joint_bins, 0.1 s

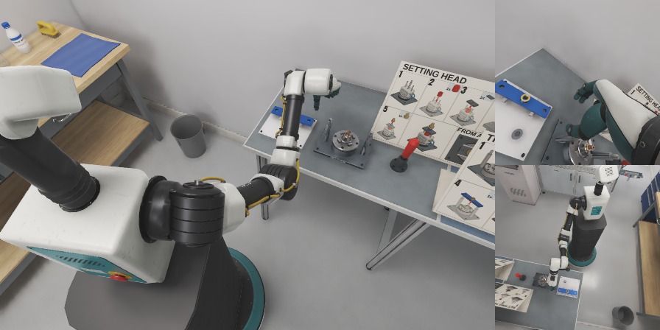R joints 38 24 81 10 -79 14, 607 -440 187, 9 -4 -100, 93 -35 9, 54, tips 15 12 124, 24 81 125, 7 81 125, -10 40 66, -21 39 60. Torso joints 423. Base. Camera -174 -346 928, 53 15 -83, 15 -99 -8

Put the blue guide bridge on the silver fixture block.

126 118 125 117 138 129 143 128 128 128 128 128 128 128 128 128 128 128 128 128 128 128 128 128 128 128
